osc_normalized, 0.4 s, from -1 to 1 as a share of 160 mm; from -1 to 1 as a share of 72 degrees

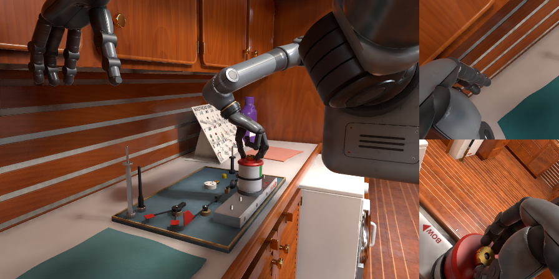R 386 -203 165, 0 1 -100, -96 -27 -1, 26, tips 17 26 123, 25 68 125, 6 68 125, -13 41 61. L 428 335 397, 1 0 -100, -100 0 -1, 96, tips 17 13 122, 29 -106 123, 6 -107 125, -18 -107 121. Base. Camera 48 630 390, 49 -85 -20, -87 -50 -1

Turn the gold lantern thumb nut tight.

[0.003, 0.008, 0.000, -0.003, 0.002, 0.514, 0.98, 0.013, 0.130, -0.038, -0.005, -0.062, -0.018, 0.000, -0.063, -0.025, 0.001, 0.002, 0.003, 0.000, 0.000, 0.000, 0.000, 0.000, 0.000, -1.00, 0.000, 0.000, 0.000, 0.000, 0.000, 0.000, 0.000, 0.000, 0.000, 0.000, 0.000, 0.000, 0.000, 0.000, 0.000]
